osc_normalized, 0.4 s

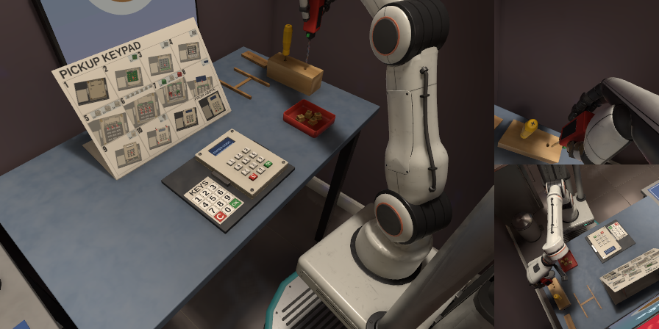R 644 -263 1123, 2 2 -100, 5 -100 -1, 35, tips 13 36 175, 34 90 178, 9 95 178, -14 61 80, -31 59 72. Base. Camera -52 531 1542, 54 -43 -73, -61 -79 1

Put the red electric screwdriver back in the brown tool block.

[0.021, -0.025, -0.048, 0.000, 0.000, 0.000, 0.71, 0.000, 0.000, 0.000, 0.000, 0.000, 0.000, 0.000, 0.000, 0.000, 0.000, 0.000, 0.000, 0.000, 0.000, 0.000, 0.000, 0.000, 0.000]
